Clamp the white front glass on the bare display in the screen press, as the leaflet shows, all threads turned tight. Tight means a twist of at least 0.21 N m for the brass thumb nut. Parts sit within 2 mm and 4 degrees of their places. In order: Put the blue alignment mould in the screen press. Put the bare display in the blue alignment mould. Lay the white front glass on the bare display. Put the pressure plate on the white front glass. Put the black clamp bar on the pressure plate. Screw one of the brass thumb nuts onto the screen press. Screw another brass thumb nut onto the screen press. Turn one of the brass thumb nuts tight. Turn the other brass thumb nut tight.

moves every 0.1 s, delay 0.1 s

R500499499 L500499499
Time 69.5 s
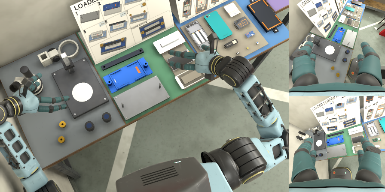C570 R537741376451567556587534536112t519434631i519566631m481566631r481434631e607752303 L422754347553563557577492437112t519566631i519434631m481434631r481566631e428759260

B501497502
B504489507
R501500499 L501500499 B509478515
B514467522
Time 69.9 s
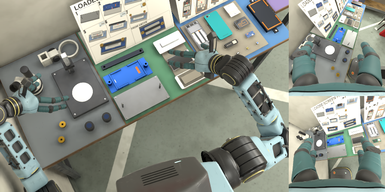C570 R536741378450567555586534538112t519434631i519566631m481566631r481434631e609752309 L422754347552562558579492439112t519566631i519434631m481434631r481566631e431759262

B518458529
B521450534
B523444538
B525440540
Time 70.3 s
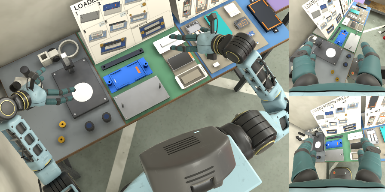C570 R538741394445567551583534544112t519434631i519566631m481566631r481434631e614752326 L427754354547563562583492445112t519566631i519434631m481434631r481566631e439759268

B526438542
B526439541
B524442540
B522447536
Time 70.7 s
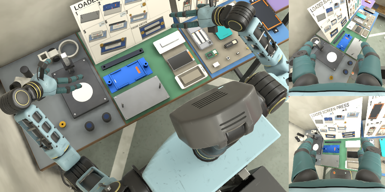C570 R537741417440567544577534554112t519434631i519566631m481566631r481434631e620752357 L432754364539563567589492455112t519566631i519434631m481434631r481566631e454759279

B519453532
B516462525
B512472519
B507483512
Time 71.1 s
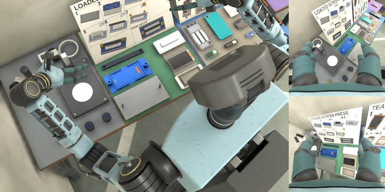C570 R535742435436567538572534560112t519434631i519566631m481566631r481434631e623752386 L434754372533563570593492464112t519566631i519434631m481434631r481566631e466759291

hold
L499499496
hold
hold
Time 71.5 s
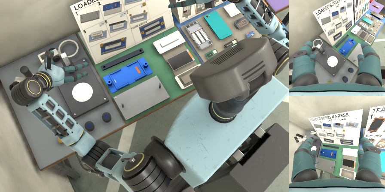C570 R534741435436567538571534561112t519434631i519566631m481566631r481434631e623752388 L434754372532563571593492464112t519566631i519434631m481434631r481566631e466760291

hold
hold
R501502500 L501502500
R501506498e500507501 L500507498e500507500
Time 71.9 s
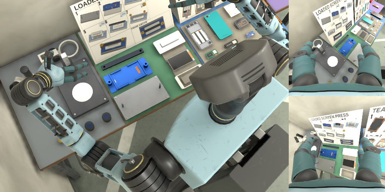C570 R534742436436567538571534561112t519434631i519566631m481566631r481434631e623752388 L434754373532563571593492464112t519566631i519434631m481434631r481566631e466759292

R500514497e500515501 L500515497e500516500
R500523497e500524501 L500524497e500524500
R500531499e500529498 L500531499e501529499
R500533499e500531497 L500533499e501530499
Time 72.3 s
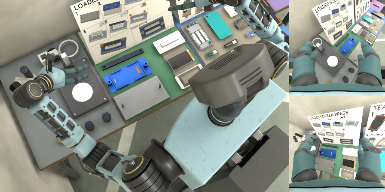C570 R534748435436567538571534561112t519434631i519566631m481566631r481434631e623758388 L434760372532563571593492464112t519566631i519434631m481434631r481566631e467765291

R500533499e500530497 L501533499e501530499
R500530498e500529499 L501530498e500529500
R501528498e500529500 L501528498e500528500
R501527499e500528501 L500527499e499528501
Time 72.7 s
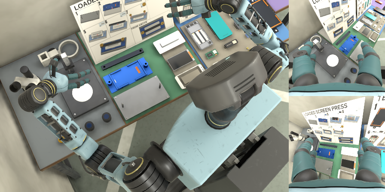C570 R534757435436567538571534561112t519434631i519566631m481566631r481434631e623766387 L434770372532563571593492464112t519566631i519434631m481434631r481566631e467773291

R501527499e500528502 L500527499e499528501
R500528499e500528502 L500528499e499528501
R500527499e499528502 L500527499e499528501
R500528499e499528501 L500528499e500528500
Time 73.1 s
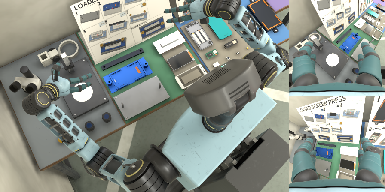C570 R534766435436567538571534561112t519434631i519566631m481566631r481434631e623775387 L434778372532563571593492464112t519566631i519434631m481434631r481566631e467782291

R501527499e499528501 L500527499e499528500
R501524499e499527504 L501524499e498527501
R501517499e499521506 L501517499e498522502
hold
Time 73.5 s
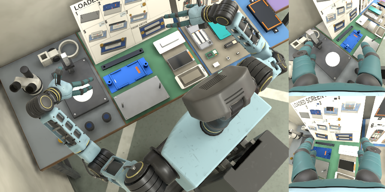C570 R534775435436567538571534561112t519434631i519566631m481566631r481434631e623785388 L434787372532563571593492464112t519566631i519434631m481434631r481566631e467792291

hold
hold
R500500498
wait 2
R484512495503484497500t500503500i500497500m500497500r500503500 L511517506500507501500t500497500i500504500m500504500r500496500
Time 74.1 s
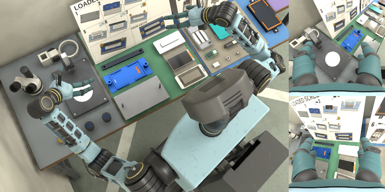C570 R534776435436567538571534561112t519434631i519566631m481566631r481434631e623787388 L434788372532563571593492464112t519566631i519434631m481434631r481566631e466794292

R468524490506469494500t500512500i500488500m500488500r500512500 L522534512500515503500t500488500i500512500m500512500r500488500
R453532484509455493500 L532551519500522504500t500488500i500512500m500512500r500488500
R448533479511451495500t500511500i500489500m500489500r500511500 L536559522500525505500t500489500i500511500m500511500r500489500
R448535474512451497500t500511499i500490499m500490499r500510499 L537563523500525505500t500489500i500511500m500511500r500489500
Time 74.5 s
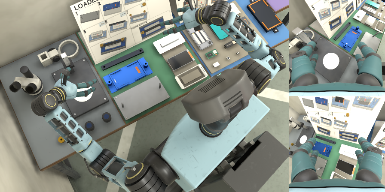C570 R524782432431569521550526582094t519445631i519556632m481556632r481444632e621784394 L441798376541564565587495450094t519555631i519444631m481444631r481556631e469795292

R452539470512454500500t500511500i500489500m500489500r500511500 L537563521501524505500t500489500i500511500m500511500r500489500
R459546469512459502500t500511500i500489500m500489500r500511500 L531557517501520505500t500489500i500511500m500511500r500489500
R465552469511464503500t500512500i500488500m500488500r500512500 L524547513501516504500t500489500i500511500m500511500r500489500
R472558471510470503500t500512500i500489500m500489500r500511500 L514531507t500489500i500511500m500511500r500489500
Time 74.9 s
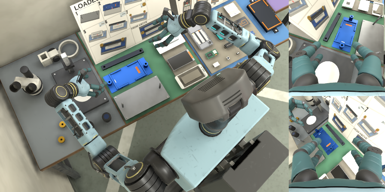C570 R511793424428569497511515598073t519456631i519545631m481545631r481455631e616784398 L451816383552566554573498432073t519544631i519455631m481455631r481545631e470795295

R476562474509474503500t500512500i500489500m500489500r500511500 Lt500489500i500511500m500511500r500489500
R480565475509478504500t500512500i500488500m500488500r500512500 Lt500488500i500512500m500512500r500488500
R483563478508481504500t500512500i500488500m500488500r500512500 L501501499t500488500i500512500m500512500r500488500
R489546483506487503500t500512500i500488500m500488500r500512500 Lt500487500i500512500m500512500r500488500
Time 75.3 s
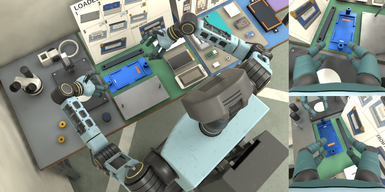C570 R502814414429567481477504597042t519473631i519531631m481531631r481469631e610790394 L454824385555567550567500426043t519528632i519469632m481469632r481531632e471794297

R495526490t500512500i500487500m500487500r500513500 Lt500487500i500513500m500513500r500487500
Rt500511500i500487500m500487500r500513500 Lt500489500i500513500m500513500r500487500
Rt500506500i500489500m500489500r500511500 Lt500494499i500511499m500511499r500489499
Rt500504500i500494500m500494500r500506500 Lt500496499i500507499m500507499r500493499
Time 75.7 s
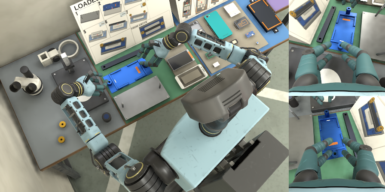C570 R500824411429567477469500595014t519487631i519517632m481517632r481483632e609792393 L454824385555567550567500426014t519514632i519483632m481483632r481517632e471794297

R500500499t500503499i500496498m500496498r500504498 Lt500497499
Rt500501500i500498500m500498500r500502500 Lt500493497i500509496m500509496r500491496
Lt500498500i500504499m500504499r500496499
R500499499 L501499498t500496499i500509497m500509497r500491497
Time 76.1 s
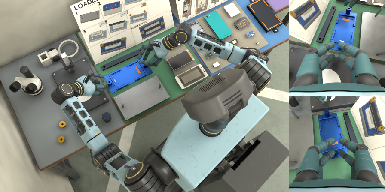C570 R500824411429567477469500595006t519489631i519512631m481512631r481488631e609792393 L454824385555567550567500426001t519508629i519491630m481491630r481509630e471794297

Lt500502501i500499501m500499501r500501501
Lt500503501i500496502m500496502r500504502
L500499498m500496502r500504502
hold
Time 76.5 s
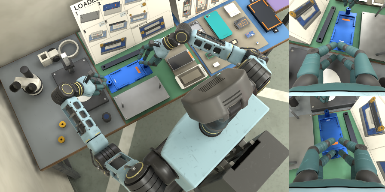C570 R500824411429567477469500595006t519489631i519511632m481511632r481489632e609792393 L454824384555567550567500426001t519509630i519492630m481492630r481508630e471795296

hold
hold
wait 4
R511494500500500499500 L511494502500501500500
R520490501 L519490503
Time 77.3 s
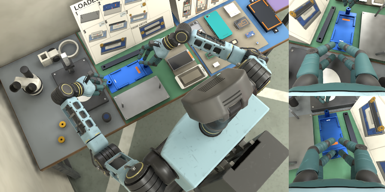C570 R500823411429567477469500595006t519489631i519511632m481511632r481489632e609791393 L455823384555567550567500426006t519511631i519489631m481489631r481511631e471795296

R520489501 L520490503
hold
L506497500
hold
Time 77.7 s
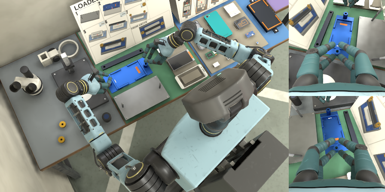C570 R505821412430567477469500595006t519489631i519511632m481511632r481489632e614789393 L460821386555567550567500426006t519511631i519489631m481489631r481511631e473796296

hold
hold
hold
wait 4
R501508499 L500508499
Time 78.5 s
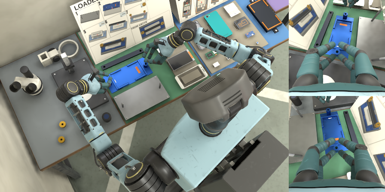C570 R505821412430567477469500595006t519489631i519511632m481511632r481489632e614789393 L460821386555567550567500426006t519511631i519489631m481489631r481511631e473796297

R501516499 L500516499
R500522498 L501521500
R498522497 L502521501
R496516497 L504515501
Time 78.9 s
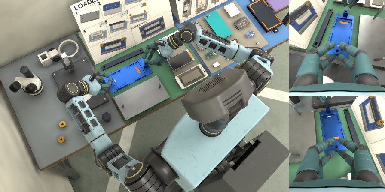C570 R505826412430567477469500595006t519489631i519511632m481511632r481489632e613790392 L460826386555567550567500426006t519511631i519489631m481489631r481511631e474796296

R495509496 L506509502
R494504495 L507504502
R494501495500500501500 L507501503
R495500496
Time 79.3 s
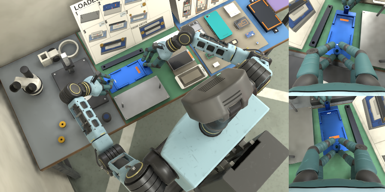C570 R503829411430567477469500595006t519489631i519511632m481511632r481489632e612792391 L461829387555567549567500426006t519511631i519489631m481489631r481511631e475797297

R497499497 L504499501
R498496498 L503496501
R499491496m500499499r500501499 L503491499501501499500
R502481491 L506481494
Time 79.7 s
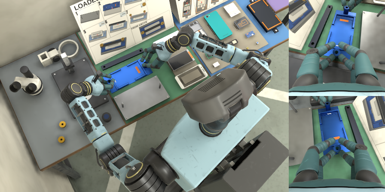C570 R503829411429567477469500595006t519489631i519511632m481512632r481488632e612792391 L462829387555567549567500426006t519511631i519489631m481488631r481511631e475797297

R506472483 L510472486
R511466474m500498500 L515466477
R515463468 L519463470
R517462464 L521463466
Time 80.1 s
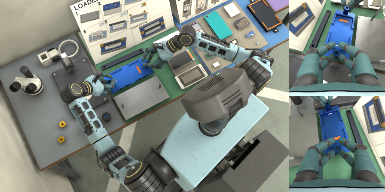C570 R505822407429567477469500595006t519489631i519511632m481512631r481488631e615790391 L463822384555567550567500425006t519511631i519489631m481488631r481512631e476798294

R516465465m500497500 L520465467
R511474473r500502500 L515475476m500502500
R506485484 L510485486
Lr500499499
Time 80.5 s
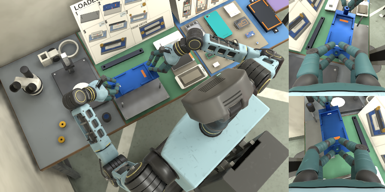C570 R510812398429567478469499595006t519489631i519511632m481512631r481488631e622786390 L469812374555567550567501426006t519511631i519489631m481488631r481512631e479801287

Rr500503499
hold
hold
Rm500497499 Lr500498500
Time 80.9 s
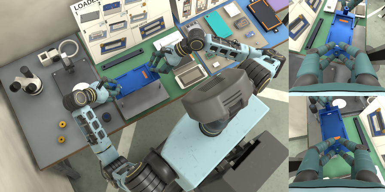C570 R511810396429567477469500595006t519489631i519511632m481512631r481488631e623785390 L470810373555567550567500425006t519511631i519489631m481488631r481512631e479802286

Lm500502500
Rm500496499
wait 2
R504499486498500499500 L508499489498500499500r500498499e493500486
R510499476496500498500r500503498 L514500479496500498500m500503499e493502476
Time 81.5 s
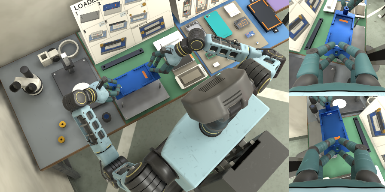C570 R511810396429567477469500595006t519489631i519511632m481512631r481488631e623785390 L470810373555567550567500425006t519511631i519489631m481488631r481511631e479802286

R515499467494500497500 L519500470495500497500e492502468
R517499464494500498500m500496499 L520500467495501496500e494502467
R515500468r500503499 L518500471e497501471
R511501475 L515500477498501497500
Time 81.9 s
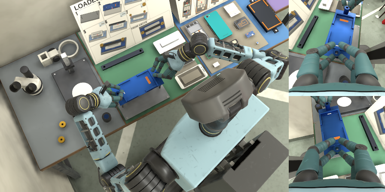C570 R515810389431568475470505595006t519489631i519511632m481512631r481489631e627784387 L474810366556568547567496426006t519511631i519489631m481489631r481511631e477802278

R506500484 L511500486
R503499491499499500500
Lr500497499
Rm500495499
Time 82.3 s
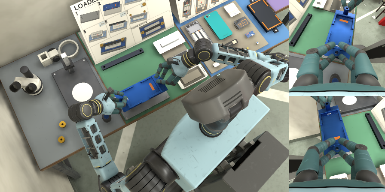C570 R518811383432568473470507595006t519489631i519511632m481512631r481489631e631782385 L477811360558568545567493426006t519511631i519489631m481489631r481511631e477802272

hold
Lm500503500
R498500497r500504500 L502501499
R498503497 L502503500
R498505497 L502505500
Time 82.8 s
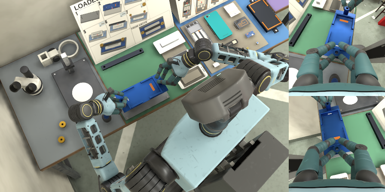C570 R519811383432568472469508595006t519489631i519511632m481511631r481488631e631782385 L477811360558568545566493426006t519511631i519489631m481488631r481511631e477802272

R498506498r500504499 L503506500
R499506498 L503506500500500500500m500504499
R499507498499500501500 L504506501499500500500
R499507499498500501500 L503505501
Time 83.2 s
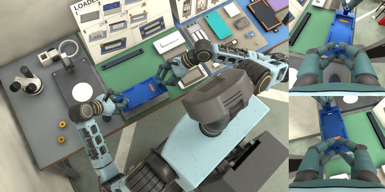C570 R519813383432568472469508595006t519489631i519511632m481511631r481489632e631783384 L477813360558568545567493426006t519511631i519489631m481489631r481511631e478803271

R499507499m500495498 L503504502498500500500
R499507499497500501500r500504498 L503504502
R499507499 L503504502498501500500
R499507499r500503498e499506494 L503505501
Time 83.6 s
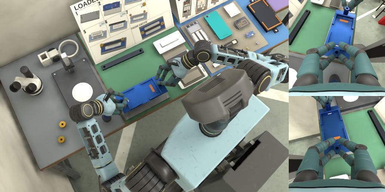C570 R519815383432567471469510595006t519489631i519511632m481512631r481489631e631783383 L477814360557569544567491426006t519511631i519489631m481489631r481511631e477803272

R499507498499500501500e498505494 L503506501
R499507498 L503507500500500500500
R499507498 L503507500
R499506498 L503507500
